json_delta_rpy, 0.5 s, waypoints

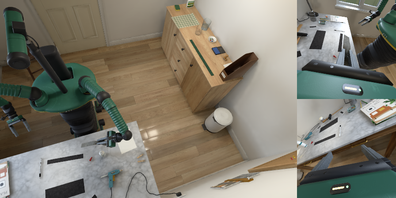R 231 -422 107, 80 18 -57, 1 -96 -28, 110. L 557 194 296, -20 -80 -57, -97 25 0, 14. Base. Camera 930 363 1617, -41 20 -89, 32 95 7

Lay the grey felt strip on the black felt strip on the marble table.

{"right": {"position": {"x": 0.1, "y": -2.0, "z": -1.2}, "rotation": {"roll": 0.1, "pitch": 0.0, "yaw": 0.0}}, "left": {"position": {"x": 0.2, "y": -3.1, "z": 0.8}, "rotation": {"roll": 0.4, "pitch": 0.0, "yaw": 0.1}}}
